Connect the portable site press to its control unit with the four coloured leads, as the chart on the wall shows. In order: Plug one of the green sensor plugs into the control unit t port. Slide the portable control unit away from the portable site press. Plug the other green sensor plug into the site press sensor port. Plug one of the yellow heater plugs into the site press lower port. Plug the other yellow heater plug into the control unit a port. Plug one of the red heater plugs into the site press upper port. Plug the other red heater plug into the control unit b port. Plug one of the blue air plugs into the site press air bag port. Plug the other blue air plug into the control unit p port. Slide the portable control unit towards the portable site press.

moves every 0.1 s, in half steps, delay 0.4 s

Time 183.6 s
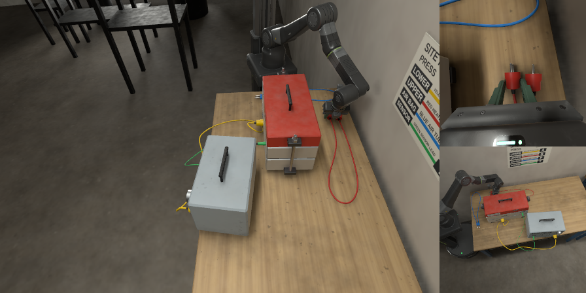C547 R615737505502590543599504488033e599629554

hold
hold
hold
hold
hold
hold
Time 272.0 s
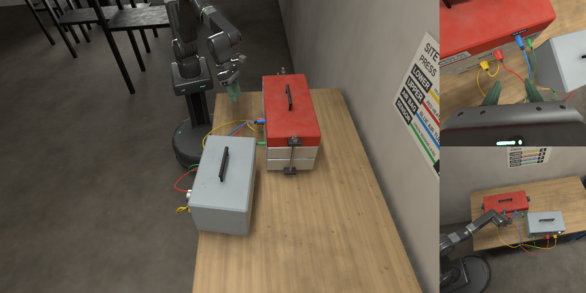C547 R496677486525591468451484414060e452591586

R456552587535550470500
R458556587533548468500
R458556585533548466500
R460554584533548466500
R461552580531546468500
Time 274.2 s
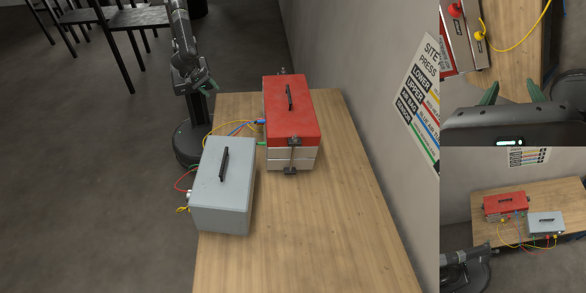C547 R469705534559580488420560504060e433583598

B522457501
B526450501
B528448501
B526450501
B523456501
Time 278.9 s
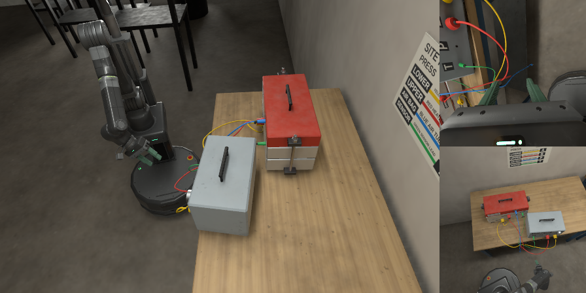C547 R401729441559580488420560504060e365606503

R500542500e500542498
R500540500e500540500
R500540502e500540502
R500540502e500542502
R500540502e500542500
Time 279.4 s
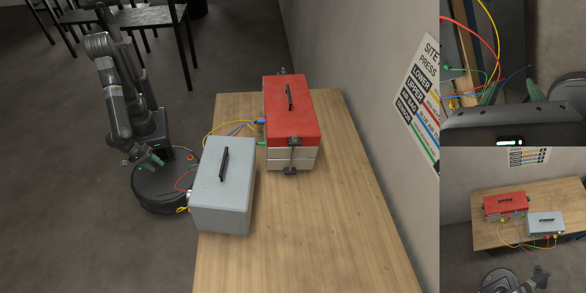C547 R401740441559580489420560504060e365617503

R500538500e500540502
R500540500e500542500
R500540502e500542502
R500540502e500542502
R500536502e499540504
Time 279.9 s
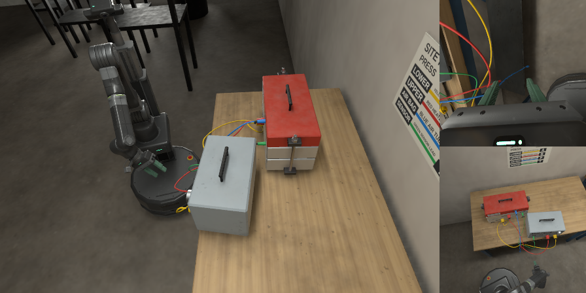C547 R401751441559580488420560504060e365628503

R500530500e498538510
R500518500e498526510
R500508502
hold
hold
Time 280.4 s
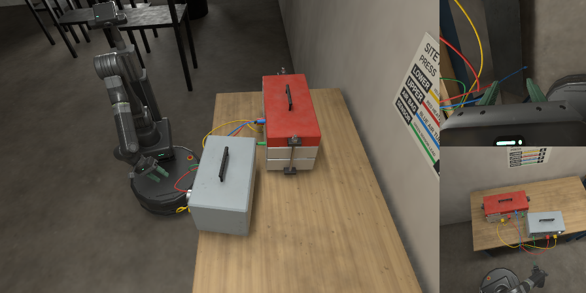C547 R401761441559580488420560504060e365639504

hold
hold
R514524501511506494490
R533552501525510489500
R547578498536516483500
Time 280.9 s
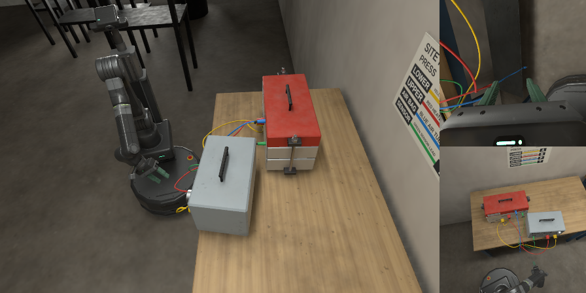C547 R401762441559580488420560504060e365640504

R555590499543520478500
R557598502545522479500
R556600504545522479500
R554600507545524479500
R549602508543526480500
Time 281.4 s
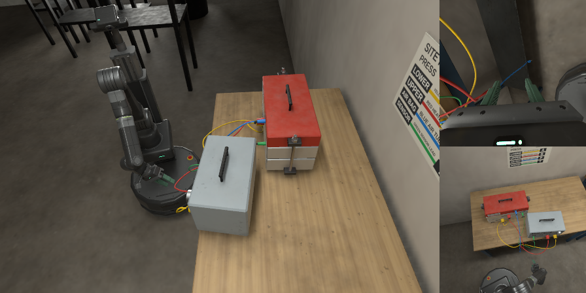C547 R411777441568574500429565528050e370650484

R545602511543528480500
R542604513543528482500
R536604516540528484500
R533606519540528484500
R528606522538530485500
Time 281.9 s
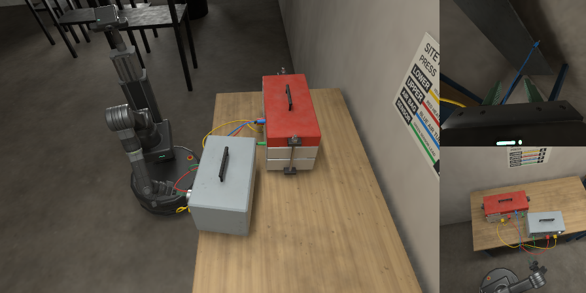C547 R425805442581557511452556567050e377678453

R523606525537530487500
R516606530535530489500
R511608533535530491500
R509606537533532490500
R508604539530530492500
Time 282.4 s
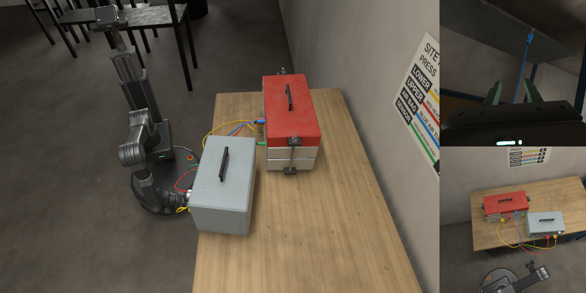C547 R433833447591542506479531593050e381714436

R524596530524524495500
R543582517515516497500
R556562508509510498500
R553542499
R533520497
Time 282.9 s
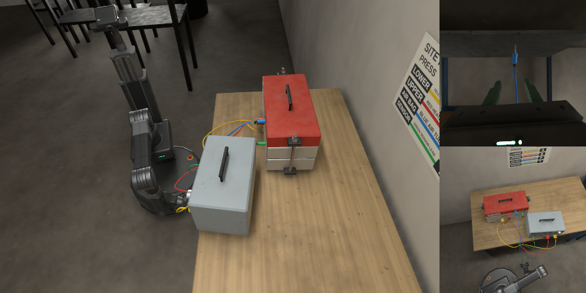C547 R438861456594535493506504600050e384751433

hold
hold
R500498500
hold
hold
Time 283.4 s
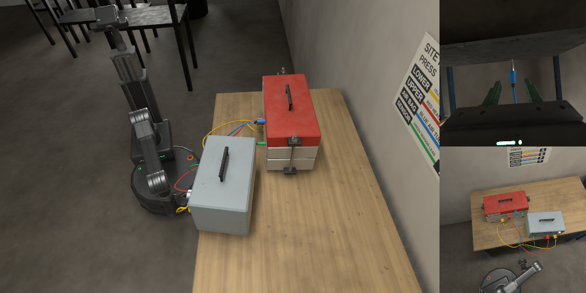C547 R448871456594534490511500599050e395760437

R506500501500500502482
R515500499502500502500
R523500499504498501500
R529502498504500501500
R531502498504500503500
R529502498505500503500
R525500499
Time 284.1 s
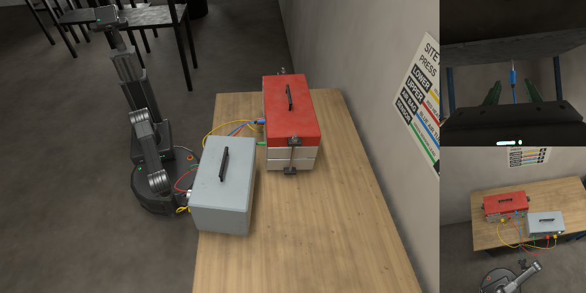C547 R450871456593535491510499599050e398759438

R518500500504500501500
R511500498
hold
hold
hold
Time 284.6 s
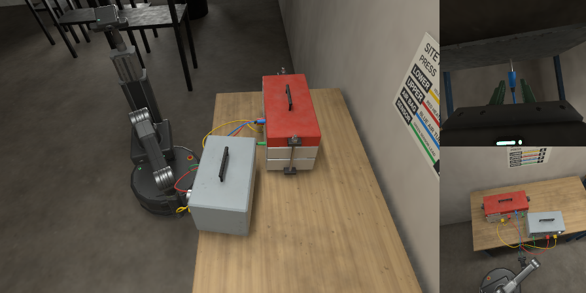C547 R458872456593537492510495599032e404758441

R498498502500500500468
hold
R500498500
hold
hold
hold
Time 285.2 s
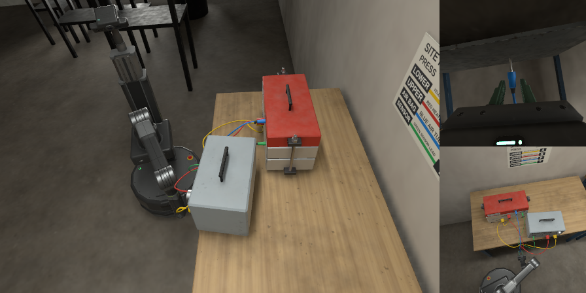C547 R458872455592537493510494599032e405758441

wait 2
R471490504
R440478504498498500500
R427462497491484502500
R431450488482466507500
R439442477475452511500
R447438469470442514500
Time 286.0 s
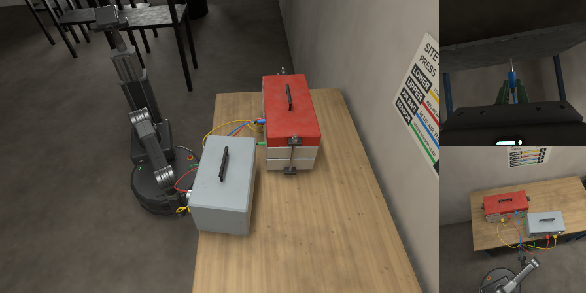C547 R454871456592538493510494599015e399756438

R451438463468436516500
R451438461468436516500
R451436459468438516500
R451432459466442515500
R449424459464450515500
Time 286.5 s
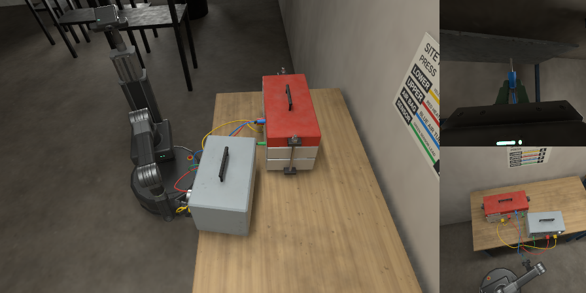C547 R438857450587546519472513595015e389733434

R449416459463462513500
R451406461461474510500
R451398463461484508500
R451392463460490508500
R453390462460490506500
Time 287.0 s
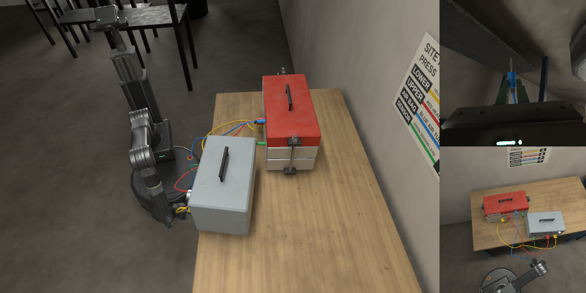C547 R424839440563566540428531562015e388706441

R456390464462488506500
R460390467463486509500
R469386473465482509500
R476382477468478508500
R482380480468474508500
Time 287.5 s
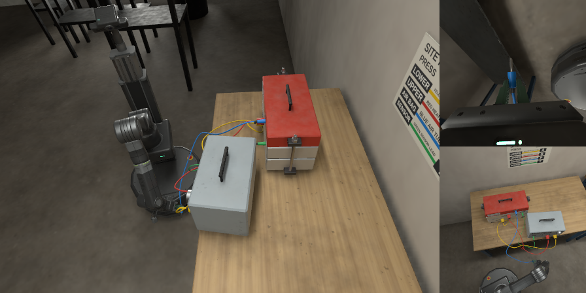C547 R411811429554582520419544538015e380674457

R486378481469474510500
R487378483471474510500
R489378483471470510500
R494380489471464510500
R499380494471458512500
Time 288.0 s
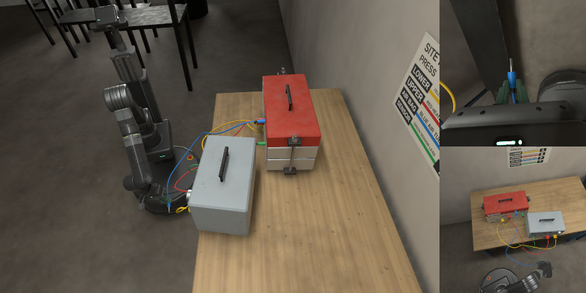C547 R403780422545589503411545507015e374652481

R506380499470450516500
R513380505470444518500
R519384506470442518500
R528392504470440518500
R547416500470438516500
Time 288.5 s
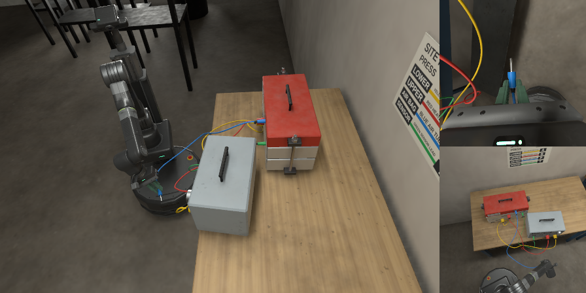C547 R402748419536593491411531466015e369641504

R566442495471436512500
R588468490473436511500
R603488485474438507500
R608516482481452504500
R602532482487468501500
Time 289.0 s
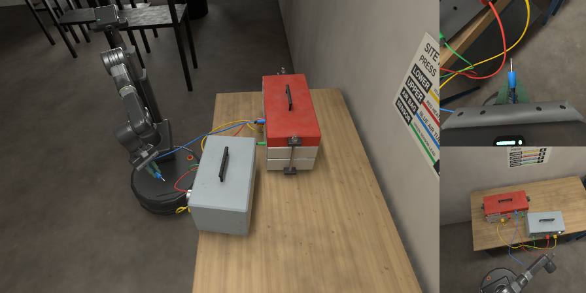C547 R411721420528594482442502419015e369638515

R587534483492484500500
R566526487
R536514493
hold
hold
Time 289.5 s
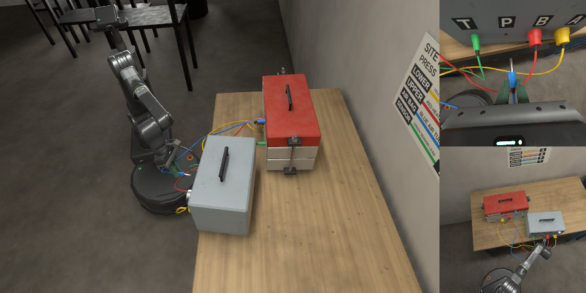C547 R437722415531593479483483403015e381642507

R498498502
hold
R502498502
R506496501
R512496500502500502500
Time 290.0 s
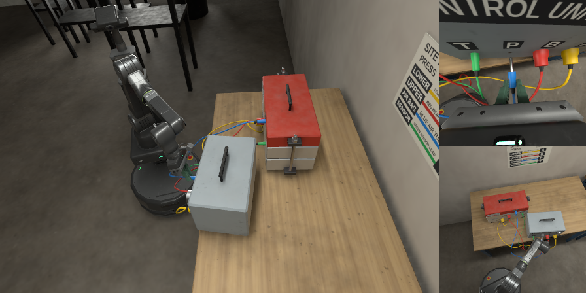C547 R444725414531592478483482403015e384643505

R513498499
R511498498
R508498500
R508498502
R508498500
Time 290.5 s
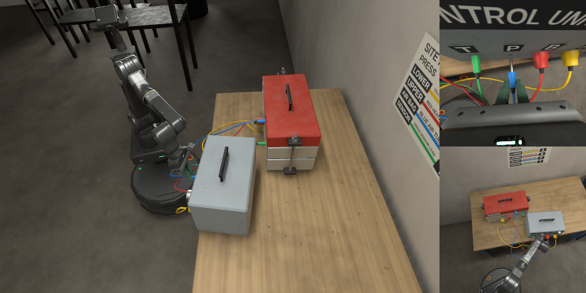C547 R446725413531593478483483403015e385644504

R506498499
hold
hold
hold
hold
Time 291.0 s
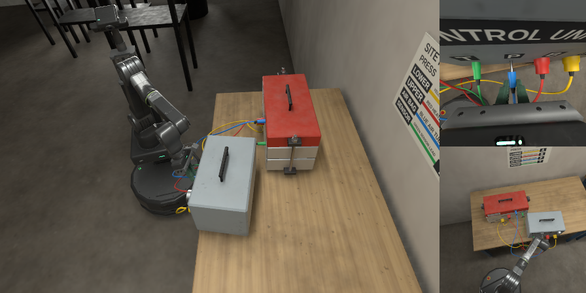C547 R449725413530593478483483403015e387645503

hold
R498496502
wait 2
R502498500
R508498500
R515498499
R521498498
R525498497
R525498497
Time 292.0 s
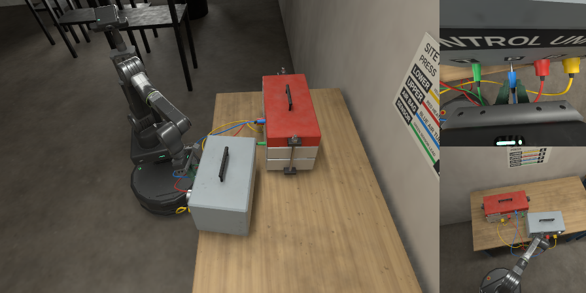C547 R450725413530593479483483403015e387645502

R527500496
R526500495
hold
hold
R506500499
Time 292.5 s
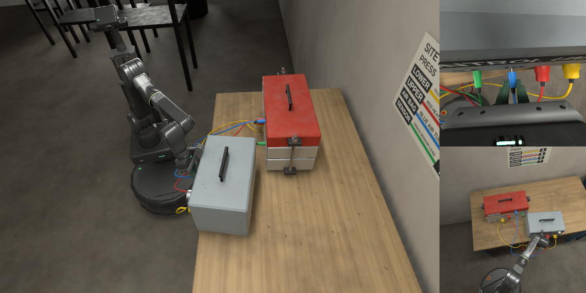C547 R454724412529593479483483403015e390647501

R500500500
R498500502
R495498503
hold
hold
R502498502
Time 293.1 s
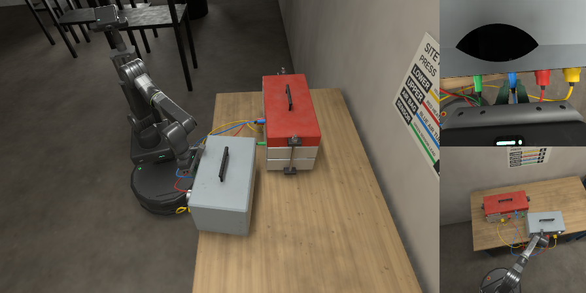C547 R455724412530593478483483403015e390646501

R506498501
R508498500500500502500
R511498498500500502500
R511500498499500496500
R511500498498498491500
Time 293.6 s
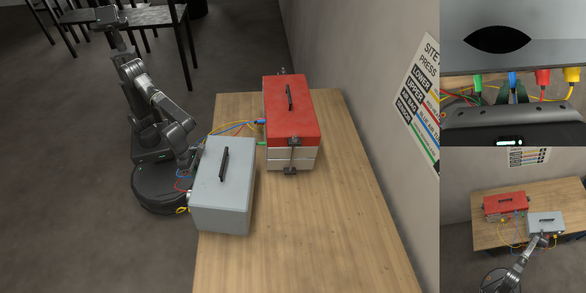C547 R455724412530593478483483403015e390646501

hold
R511500498498500498500
hold
hold
R504500501
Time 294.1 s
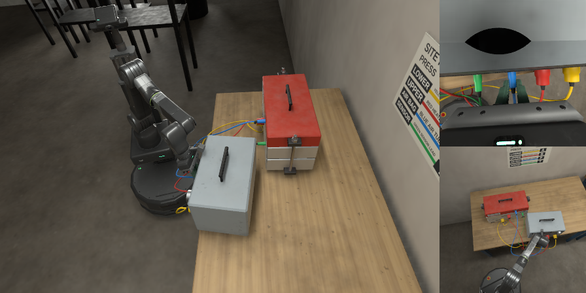C547 R455724412531593479483483403015e390647501

R498500502
R494500501
R493500503
hold
hold
R493498503502500502517
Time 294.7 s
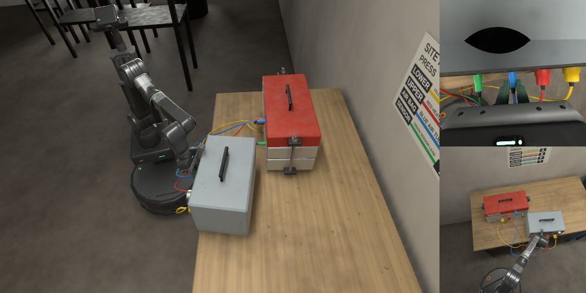C547 R455724412531593478483482403015e390646501

hold
hold
hold
hold
hold
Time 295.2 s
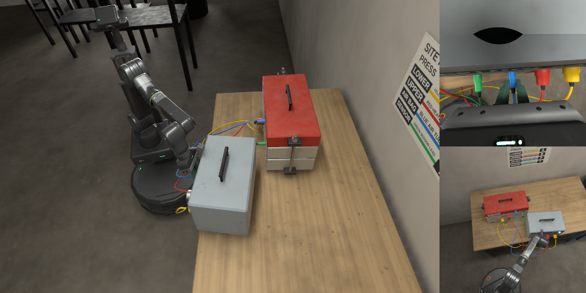C547 R455724412531593478483483403015e389646501

hold
hold
R488468508
R476436515
R459408520498500498500
R454398517500498492500
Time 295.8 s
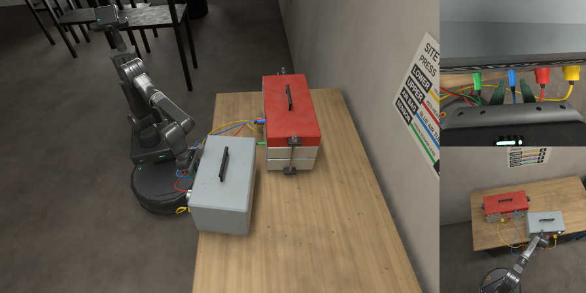C547 R454724412530593478483483403032e389646501

R473394513503496468500
R500400510504492444494
R523404507503492429500
R542410503501492427500
R562422497499494424500
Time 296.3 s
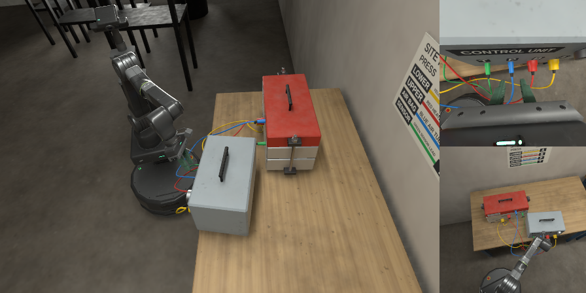C547 R446702416540589479483485403032e379641510

R577436494499494424500
R594462489499498428500
R608490484497502436500
R595518483496502458500
R574532487498502481500
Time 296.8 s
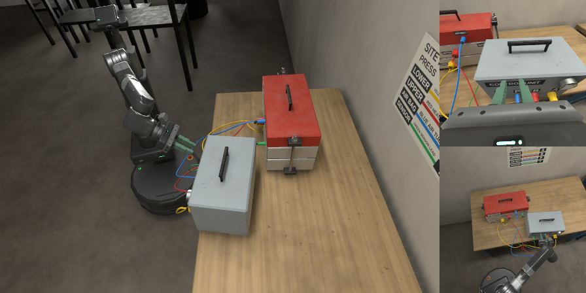C547 R459680416588545484484497401026e371639511

R553526493
R540518496
R533510499
R529506496
R525504497
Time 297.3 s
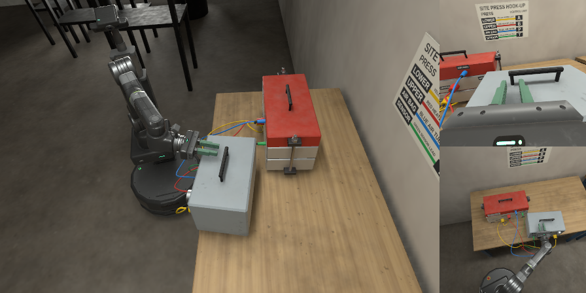C547 R481683412597515482482500402026e380644501

R523502499
R518500500
R513500499
R506500499
hold
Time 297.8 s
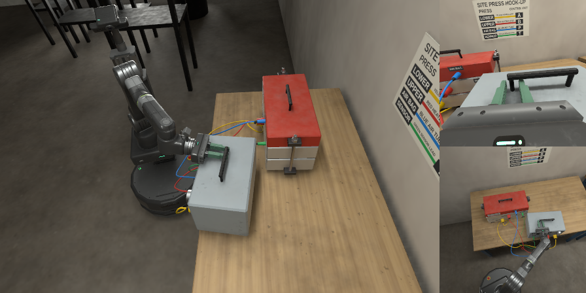C547 R489685411597515482482500402026e384646497

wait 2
R498498502500500498474
hold
R498498502
hold
R498496500500500500500
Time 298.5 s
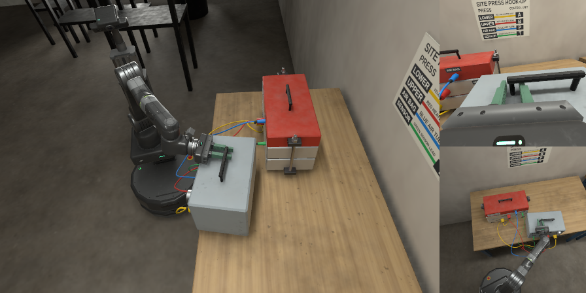C547 R491685410597515482482500402026e386647497

hold
R498496500500500500500
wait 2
R495488503
R494480507
R493472513500498500500
R490466516
R488468516499496496500
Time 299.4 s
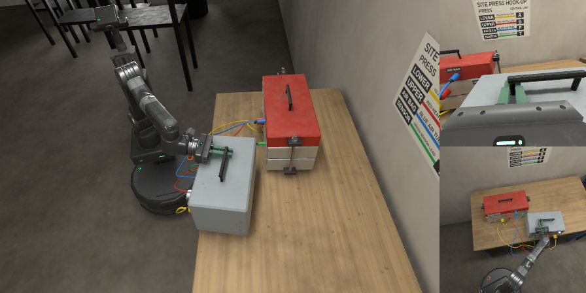C547 R491685411597515482482500402010e385647497

R484470517499494496500
R479470520499492496500
R473470523499492496500
R470470524499492496500
R472472525
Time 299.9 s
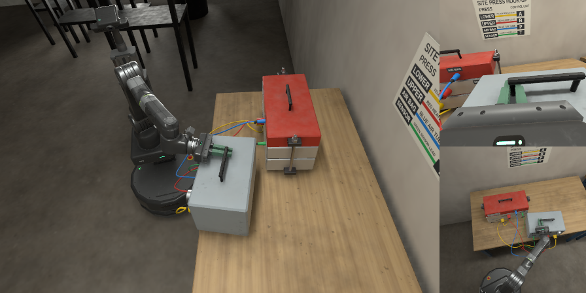C547 R491685411597517484484500401010e385646498

R479472524
hold
hold
hold
R497482516
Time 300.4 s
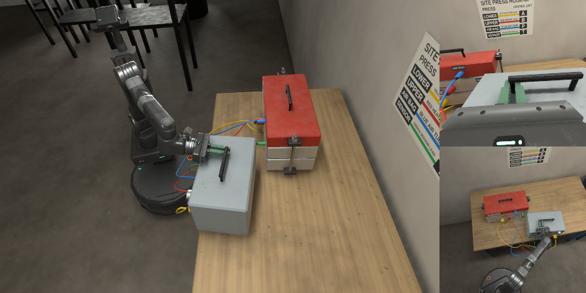C547 R489684411598517486486500401009e383645498

R509488508499494494500
R522492501
R531496496
R532494494
R526490493
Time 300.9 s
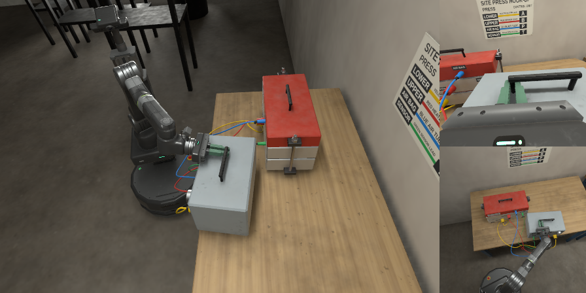C547 R489684411598517487487500401010e384646497

R512480490
R502470488
R498466489
R493466492
R491466496
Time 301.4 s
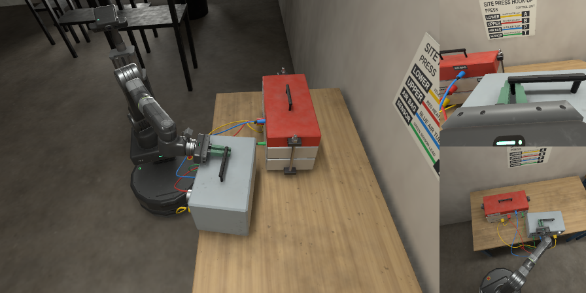C547 R490684411598516490490500401010e385648495

R486466497
R482466498
R480466500
hold
R478466499
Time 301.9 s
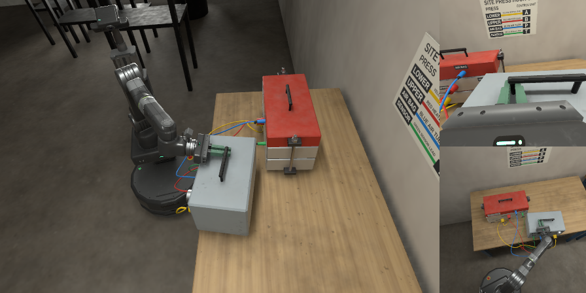C547 R490684411598517491490500400010e385647495

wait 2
R478462495
R479460494
R479458492
hold
R477456493
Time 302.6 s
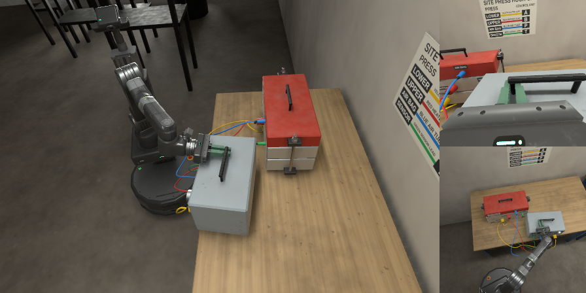C547 R490684411598517490490500401010e384647496

R475456495
R472456496
R472456496
R473456494
R475456495
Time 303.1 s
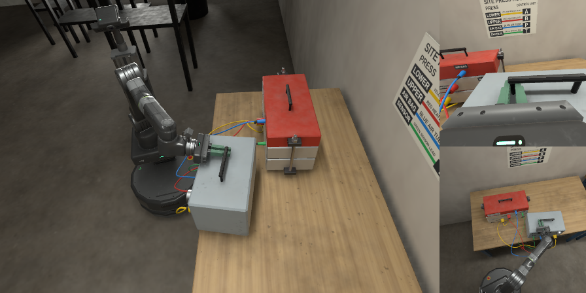C547 R490684412598518491491500400010e384647496

hold
hold
hold
R479456492
R477456493
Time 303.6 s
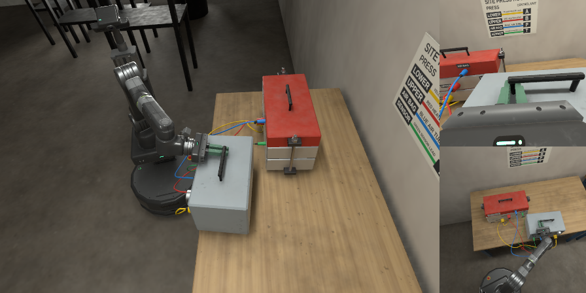C547 R488684412598518491491500400010e383646497

R475456495
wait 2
R481458494
R486460499498502491500
R493464505500500492500
R495466513500498492500
R496470520
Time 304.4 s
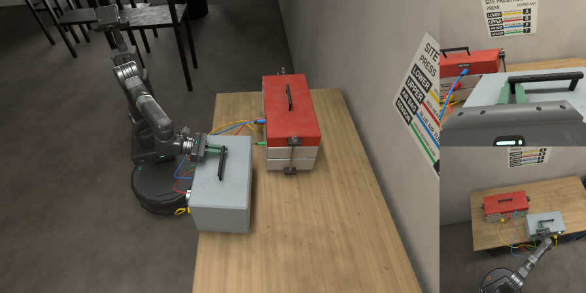C547 R487684413598518491490500400010e383646497

R496470522500496492500
R495470524
R497470526
R496470528499494494500
R497470532
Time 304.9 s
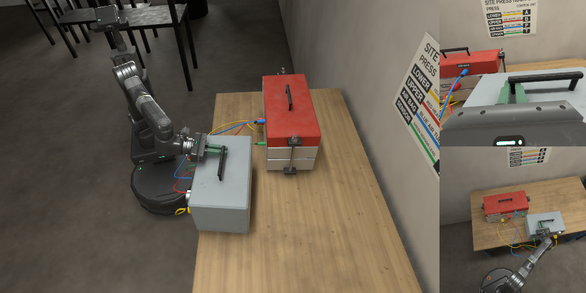C547 R487684413598517490490500400010e383646497

R496470538
R497470542499492494500
R498470549499490496500
R499470553
R501470555
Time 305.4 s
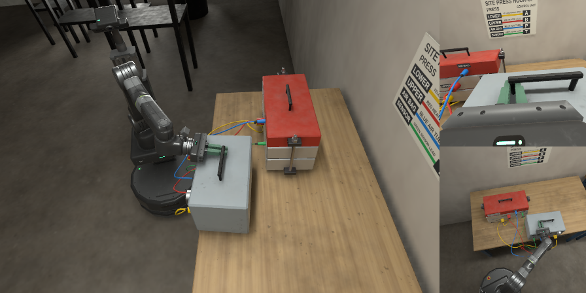C547 R487684413598517490490500401010e382645498

R502470551
R502470549
R503470552
R505470556
R504470560
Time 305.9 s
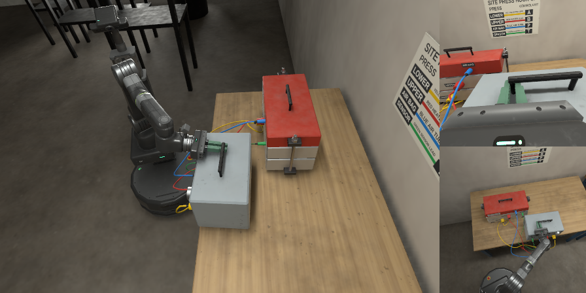C547 R487684418598517491491500400010e381644501

R505470562
R506470560
R506470558
R506470558
R506470560
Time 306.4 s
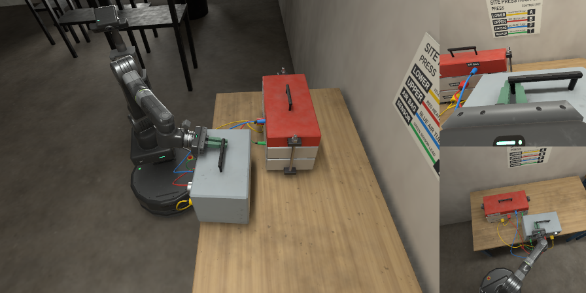C547 R487684424598517491490500400010e380642506

R506470560
R506470560
R506470558
R506470558
R506470558
